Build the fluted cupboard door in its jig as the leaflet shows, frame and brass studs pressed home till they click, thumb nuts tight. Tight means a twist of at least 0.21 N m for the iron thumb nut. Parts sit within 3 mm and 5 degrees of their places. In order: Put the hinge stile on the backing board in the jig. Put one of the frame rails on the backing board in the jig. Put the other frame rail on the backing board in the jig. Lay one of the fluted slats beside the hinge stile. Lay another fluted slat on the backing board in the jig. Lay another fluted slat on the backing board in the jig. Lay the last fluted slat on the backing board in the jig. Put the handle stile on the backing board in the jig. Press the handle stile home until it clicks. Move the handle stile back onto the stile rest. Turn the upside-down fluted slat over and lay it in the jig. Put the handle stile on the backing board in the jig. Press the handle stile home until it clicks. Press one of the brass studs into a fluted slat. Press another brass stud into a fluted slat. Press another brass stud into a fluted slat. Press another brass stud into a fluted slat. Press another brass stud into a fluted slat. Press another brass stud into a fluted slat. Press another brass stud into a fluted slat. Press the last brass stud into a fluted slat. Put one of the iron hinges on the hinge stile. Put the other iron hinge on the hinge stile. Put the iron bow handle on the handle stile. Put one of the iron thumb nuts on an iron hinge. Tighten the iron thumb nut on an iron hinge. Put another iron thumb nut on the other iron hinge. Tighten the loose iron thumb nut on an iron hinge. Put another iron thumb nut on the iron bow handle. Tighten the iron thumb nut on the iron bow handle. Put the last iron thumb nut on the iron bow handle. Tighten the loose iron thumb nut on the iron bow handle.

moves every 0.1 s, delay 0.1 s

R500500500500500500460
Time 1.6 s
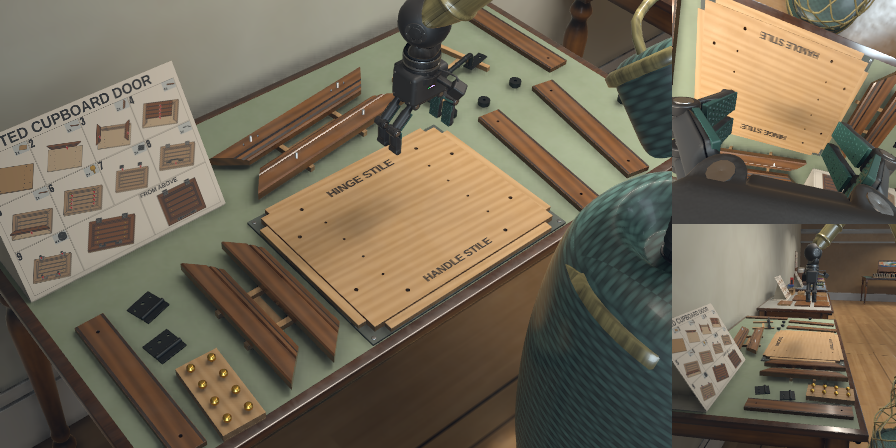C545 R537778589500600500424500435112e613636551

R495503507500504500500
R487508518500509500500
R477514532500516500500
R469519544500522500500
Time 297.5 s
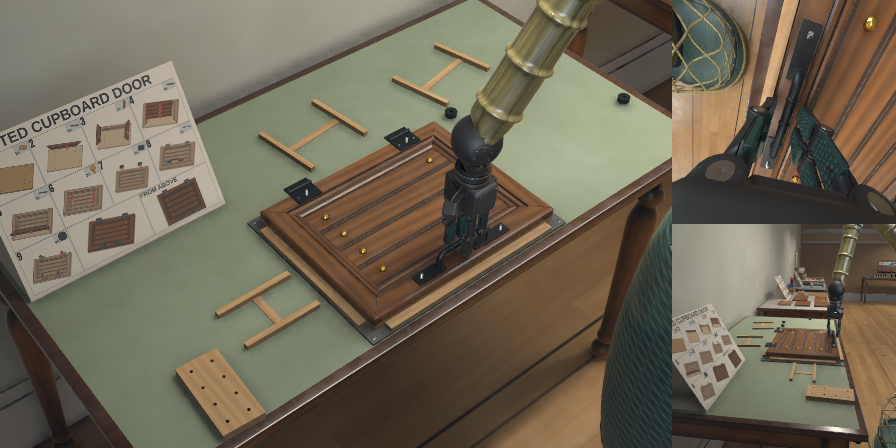C545 R560820567500600500437500578030e617655569

R506474531499480500500e547499538
R508481549499468500500e556512556
R510491559500462500500e555524560
R511497562500459500500e553531558
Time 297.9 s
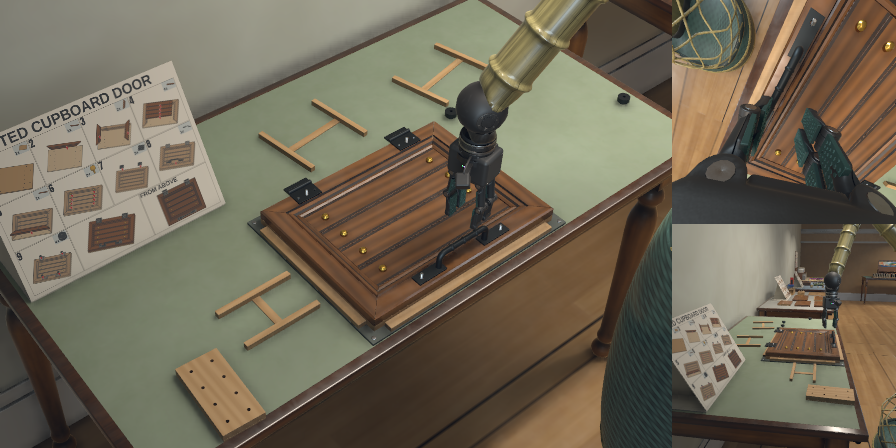C545 R563810583500600500414500551042e640659589

R511499561500459500500e550535552
R512500563500458500500e548537546
R512501563501458500500e544537539
R511501562501459500500e539536533
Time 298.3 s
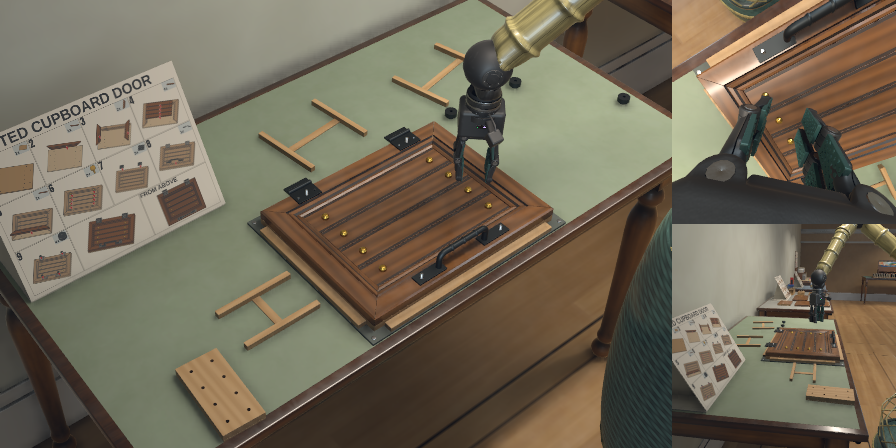C545 R569810610500600499400500491042e662675609

R510500559501460500500e534534527
R510500559501460500500e530533522
R510501558501461500500e527536521
R510501559501461500500e526538520
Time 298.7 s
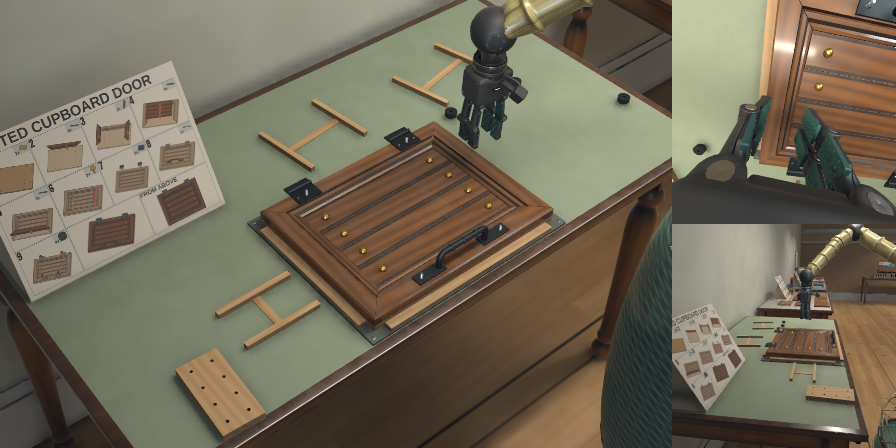C545 R574810636500600500424499435042e676691620

R510500558501462500500e520533516
R510500556501462500500e513528512
R509500555501462500500e508525510
R509501555501462500500e504525509
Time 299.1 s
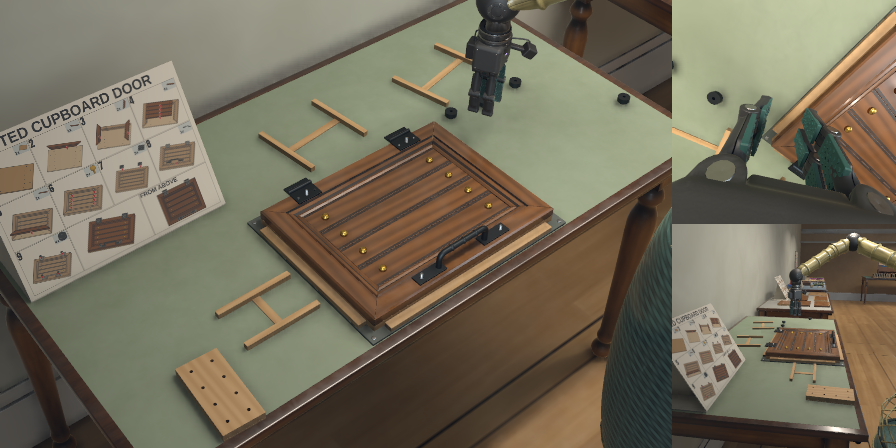C545 R579810661500600500472500404042e683704626

R509506556501462500500e499527509
R508513555501463500500
R506521544501471501500
R504526529501480501500
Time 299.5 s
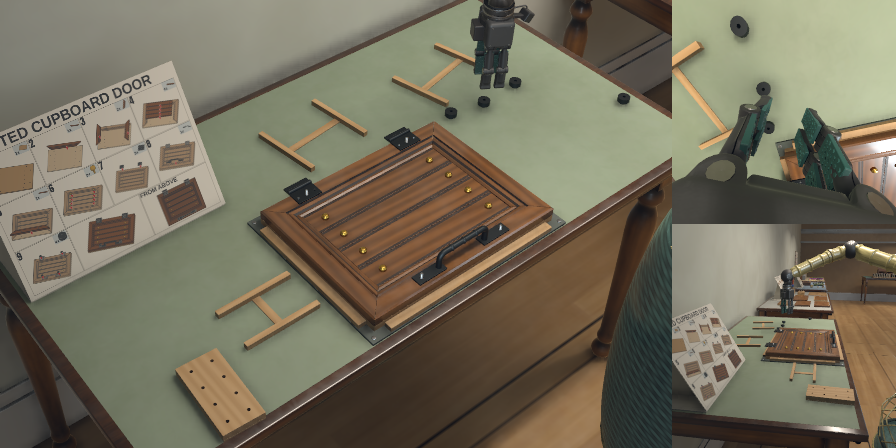C545 R583814685500600499526499404042e681716630

R502524514501489500500
R499519505501495500500
R498514500e498509502
R497509499
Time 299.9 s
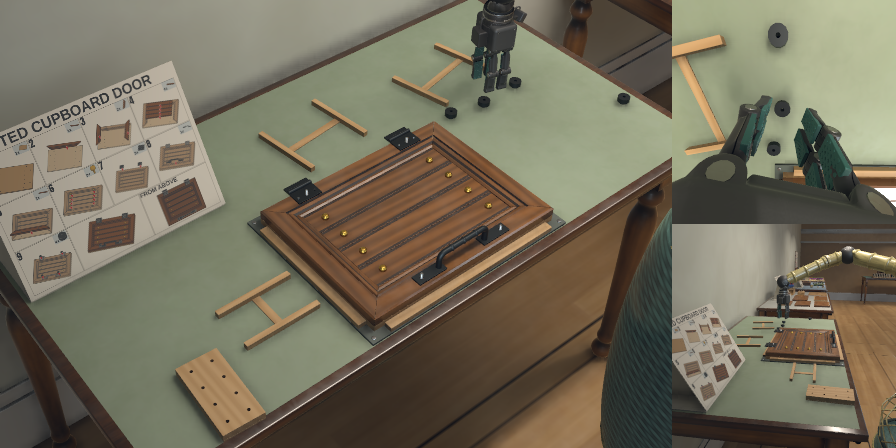C545 R585824691499600499541500409042e679722631

R498505499
R499503499
hold
hold
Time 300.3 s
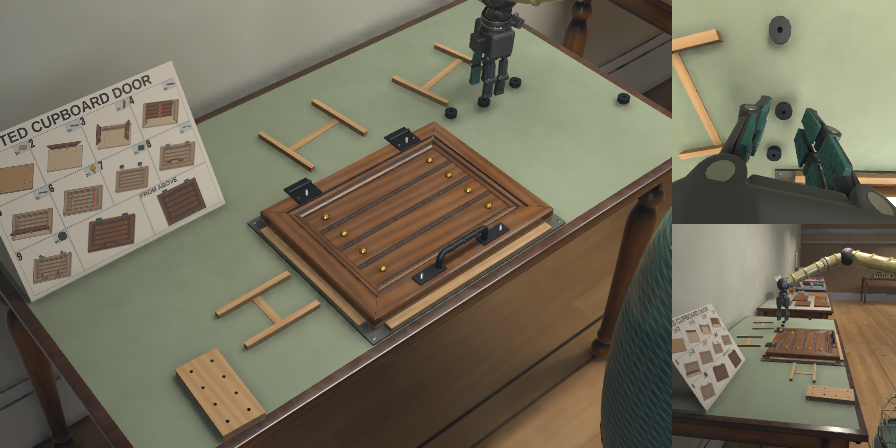C545 R584826691499600500540500408042e678723631

hold
hold
hold
R501499499
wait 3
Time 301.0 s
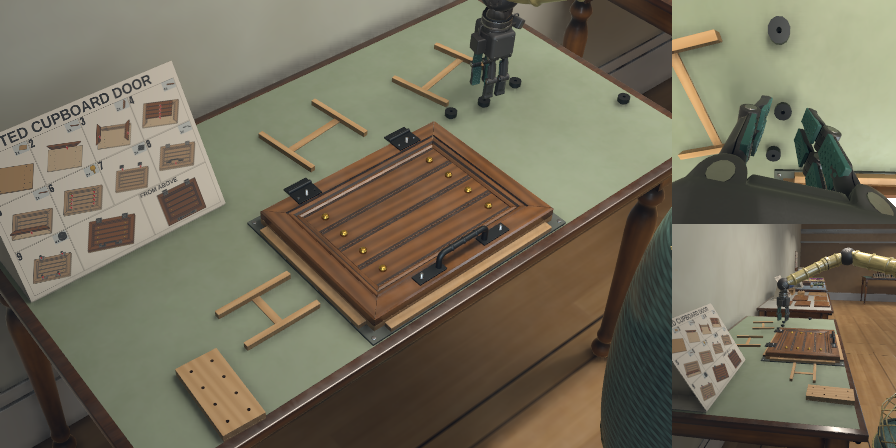C545 R585826691499600500540500408042e679723631

R499508500
R499516500
R499519500
R499518500
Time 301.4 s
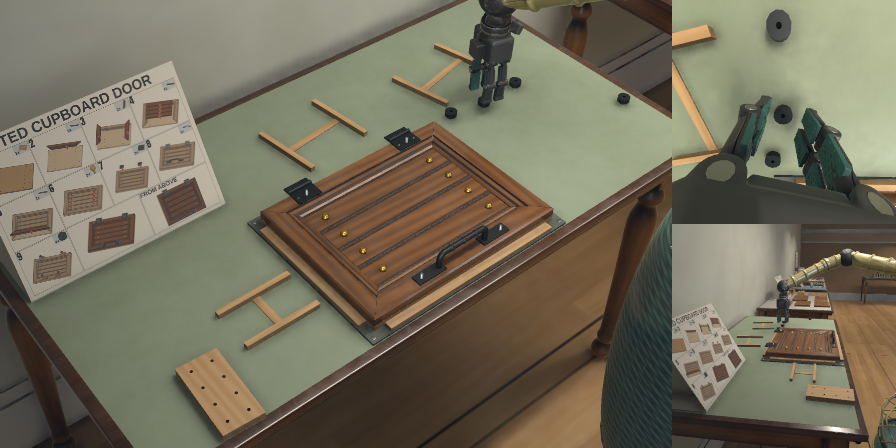C545 R584832692499600500540500408042e677726632

R500514499
R500508499501500500471
hold
R500500499500500500500
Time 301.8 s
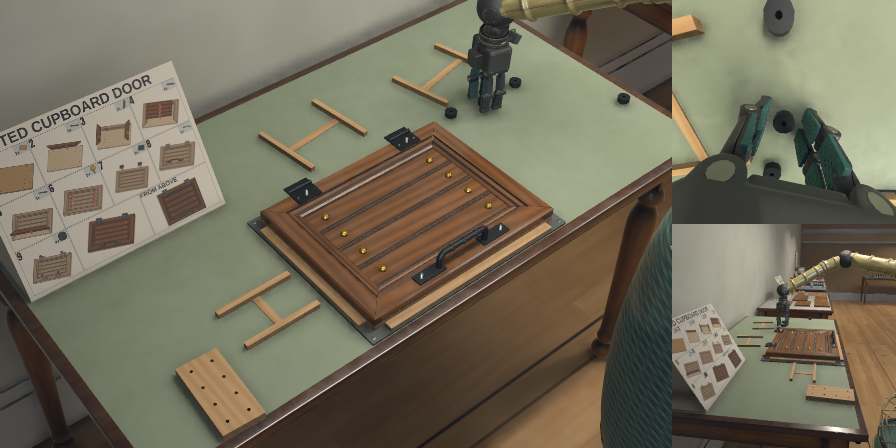C545 R584836691499600500540501408026e676727632

hold
R500498499
R499488499500499500500e506497499
R497477497500495500500
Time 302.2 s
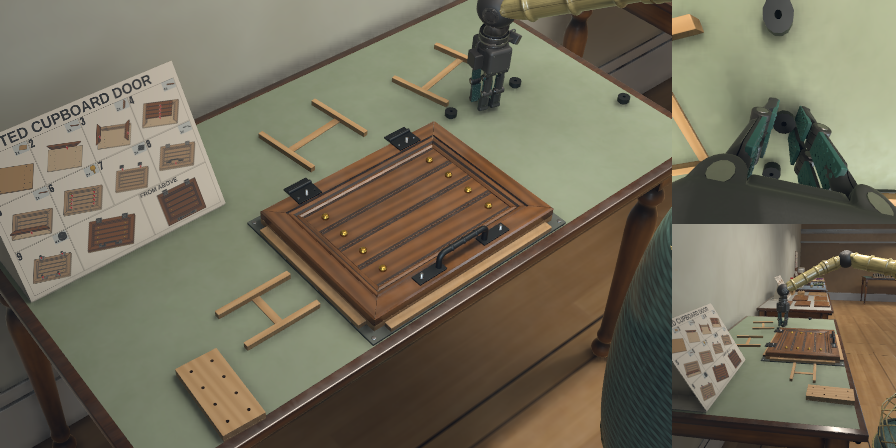C545 R584834691499600500541500409025e677727632

R488473487500483500500
R477475477500469500500
R471481471500461499500e491494498
R470486470500459500500e489500500
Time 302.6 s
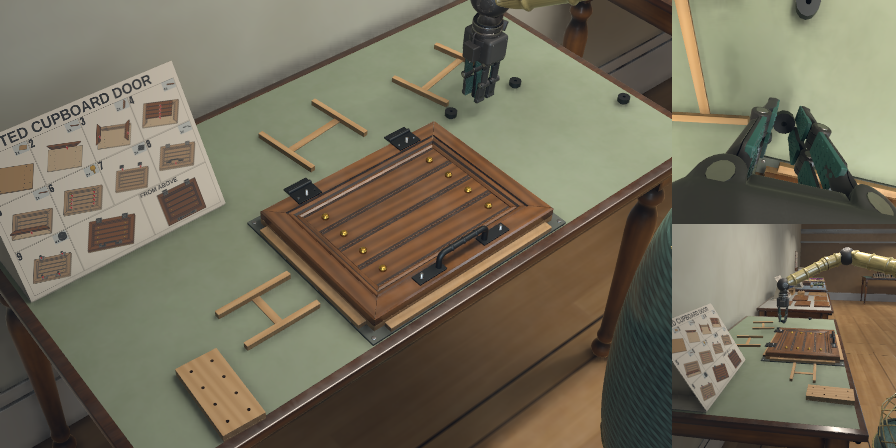C545 R576824683499600500574501433025e675722631

R471491470500459500500e488499499
R470491471500459500500e485499499
R469491469500458500500e484501499
R470491469499458500500e483499498
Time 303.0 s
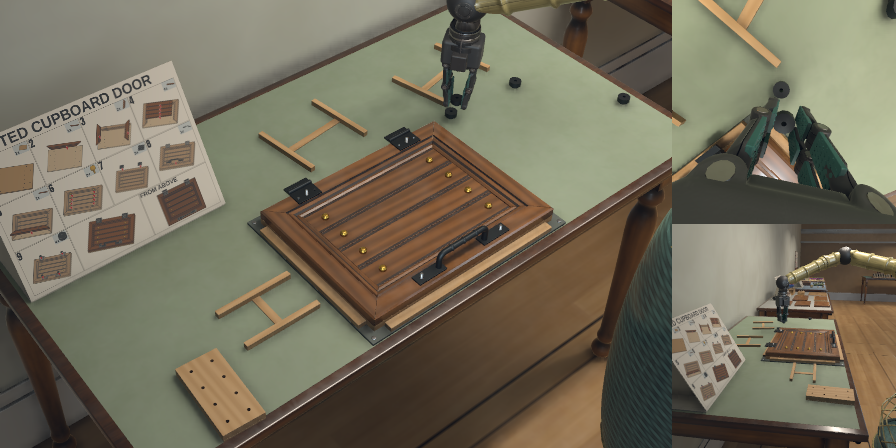C545 R563820670500600500599500489025e669722631

R471492470499459500500e482500498
R470492471500459500500e481502498
R470493470500460500500e481501497
R472493471500461500500e481501497
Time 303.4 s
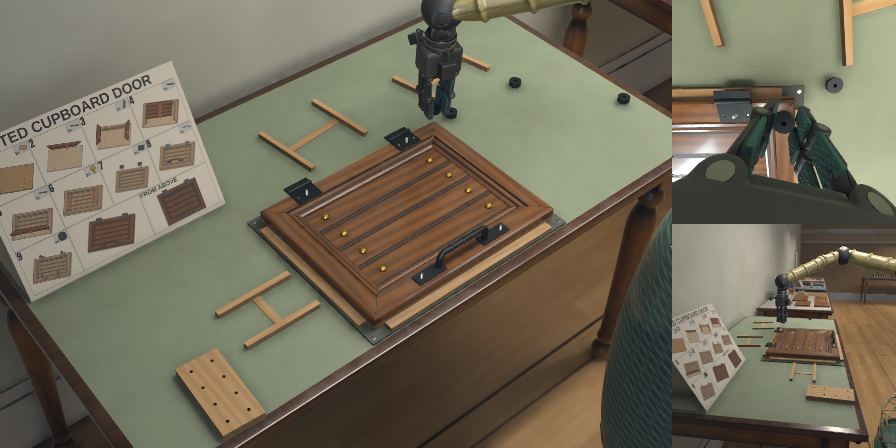C545 R550817657500600500587500549025e661722630

R474493474500465501500e483501497
R479495479500471500500e485504498
R484497484500478500500e489502498
R490499489500485500500e492502499
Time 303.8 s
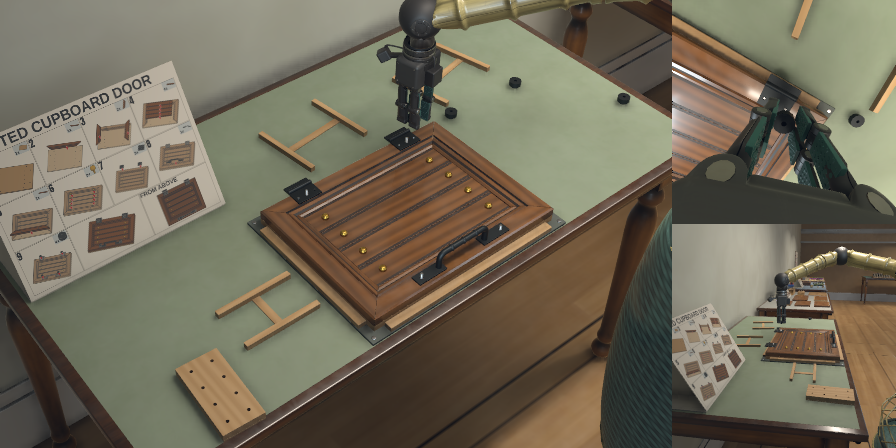C545 R540815648500600500557500582025e654723629

R495502494499492500500e496501499
R498504498e498503500
R499504500
R500503500
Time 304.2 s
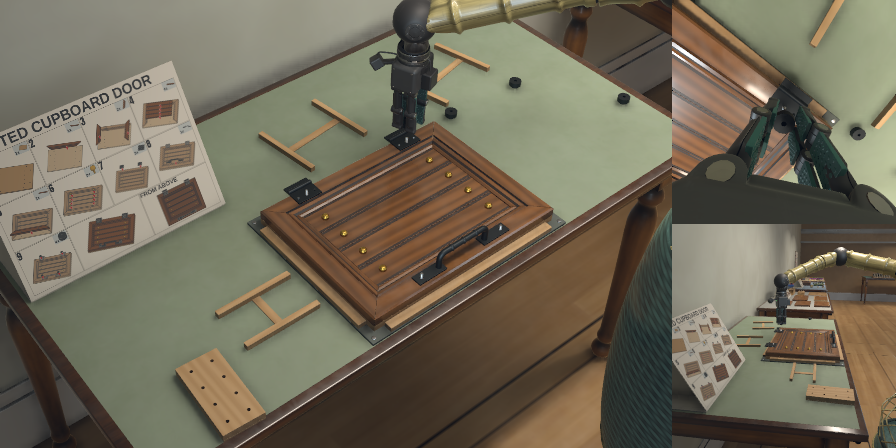C545 R539816647500600499551501586025e652724629

R500502499
R501501500
hold
hold
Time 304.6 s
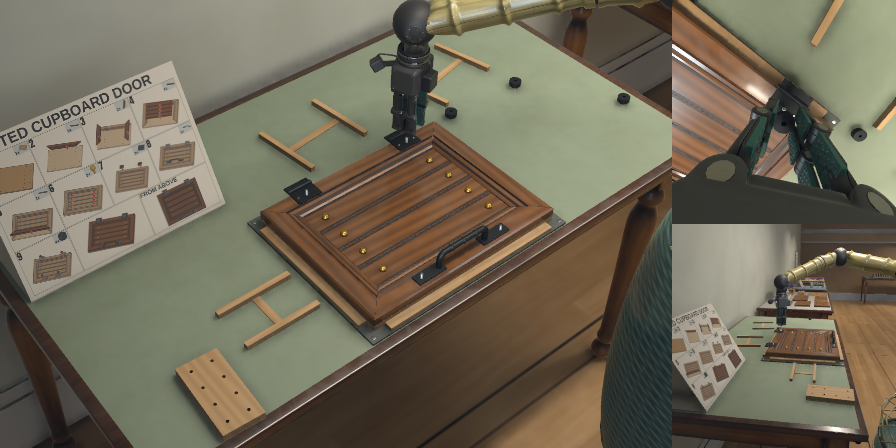C545 R539817647500600499551501586025e653724629

hold
R500501499
R500503500
R500505500
R499505500
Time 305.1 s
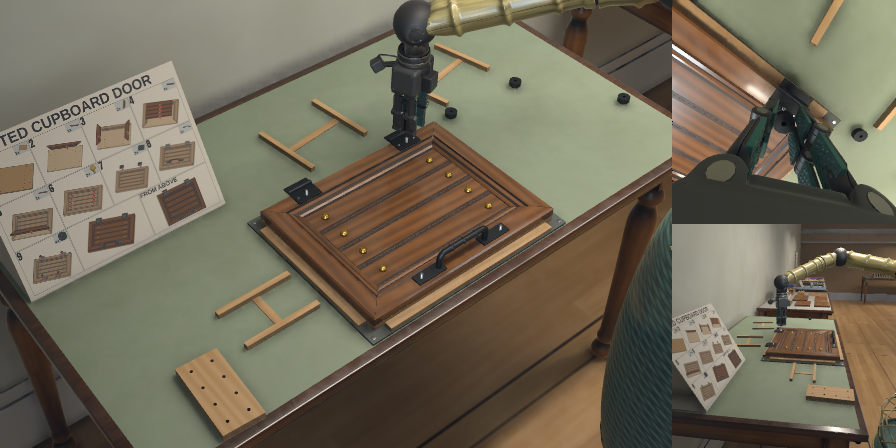C545 R539818647500600499551501586025e652725629

R499505500
R500505499
R500505499
R500504500
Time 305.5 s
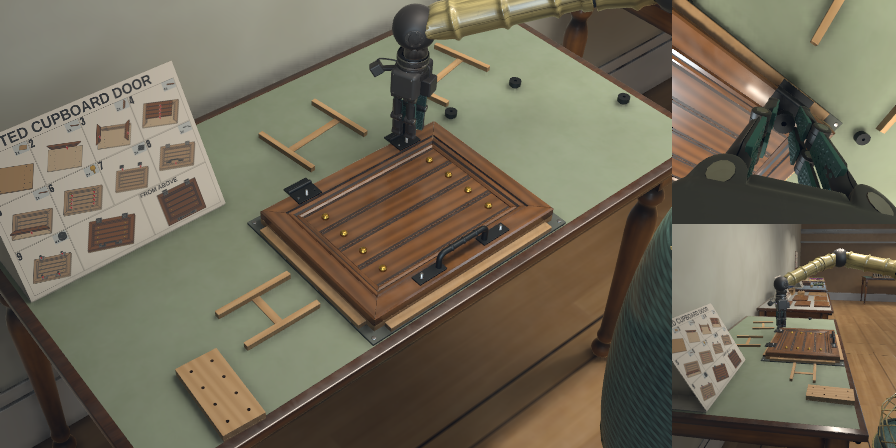C545 R539820647500600499551501586025e652726629

R500504500
R500504499
R500503499
R500503500
